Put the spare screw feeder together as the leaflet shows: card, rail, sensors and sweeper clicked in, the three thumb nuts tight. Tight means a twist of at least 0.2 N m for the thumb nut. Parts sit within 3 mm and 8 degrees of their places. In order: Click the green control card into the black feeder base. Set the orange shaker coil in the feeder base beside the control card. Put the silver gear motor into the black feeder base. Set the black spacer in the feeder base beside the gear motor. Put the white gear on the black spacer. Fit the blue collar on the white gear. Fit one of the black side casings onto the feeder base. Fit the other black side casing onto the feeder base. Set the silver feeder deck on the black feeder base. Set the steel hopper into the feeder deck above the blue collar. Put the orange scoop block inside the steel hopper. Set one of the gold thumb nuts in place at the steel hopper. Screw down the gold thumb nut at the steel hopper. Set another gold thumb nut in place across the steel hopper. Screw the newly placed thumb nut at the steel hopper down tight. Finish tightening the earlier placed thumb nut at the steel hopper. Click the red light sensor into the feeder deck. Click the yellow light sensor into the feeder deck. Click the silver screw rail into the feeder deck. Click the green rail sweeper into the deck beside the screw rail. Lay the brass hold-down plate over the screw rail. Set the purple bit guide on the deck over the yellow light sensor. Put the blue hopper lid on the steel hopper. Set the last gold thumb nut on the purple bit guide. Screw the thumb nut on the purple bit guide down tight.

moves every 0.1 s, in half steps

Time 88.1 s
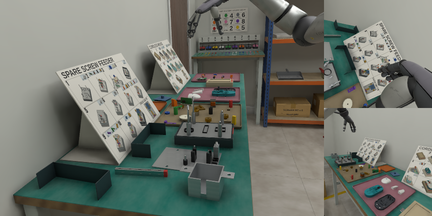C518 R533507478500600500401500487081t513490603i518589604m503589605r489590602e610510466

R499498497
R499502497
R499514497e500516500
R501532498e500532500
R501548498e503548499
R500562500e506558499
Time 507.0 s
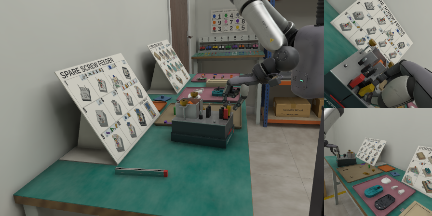C518 R547561450472595511414470543009t513524605i513555606m506536557r492535551e564476489

R492496502m500500501
R492496502t500501500i500499500m500500502r500499502
R492496502i500497499m500500504r500499503
R492496502r500499504
hold
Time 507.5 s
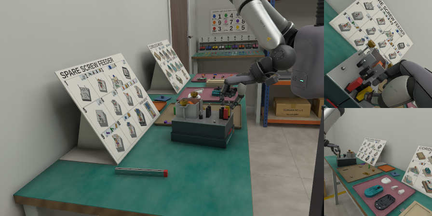C518 R545560451472595511415470543008t513525605i513554605m506536561r492534554e564476491

R497494501m500500502
R500492500
R500486500
R500484500
R493486503
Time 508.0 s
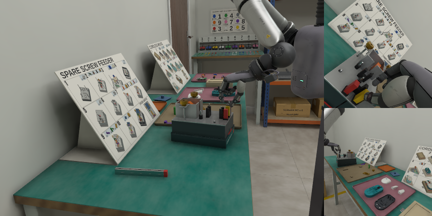C518 R545558451472595510415470543008t513525605i513554605m506536562r492534555e565475492

R488490504
R484496507e494502517
R484498507
R488500504
R493500503
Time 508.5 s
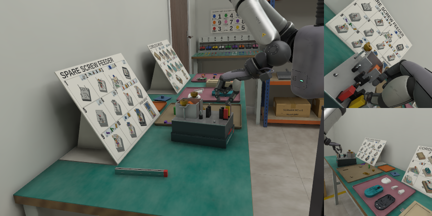C518 R542557452472595511415470543008t513525605i513554605m506536562r492534555e565475495

hold
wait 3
R501504498
hold
R501506498
R500506500t500501499
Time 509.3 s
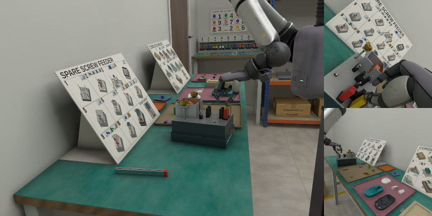C518 R542558452472595511414470543007t513525605i513554605m506536562r492534555e564475495

R500506500
R500506500t499499500
R500506500
hold
Rt499496501
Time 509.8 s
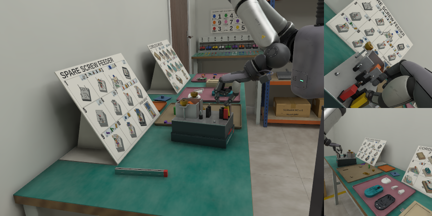C518 R542559452472595510415470543004t513529604i513554605m506536562r492534555e564476494

R500502500t499495501
R500498500t499494501
R500492500t499493501
R501490498t499493501
R501490498t499494501
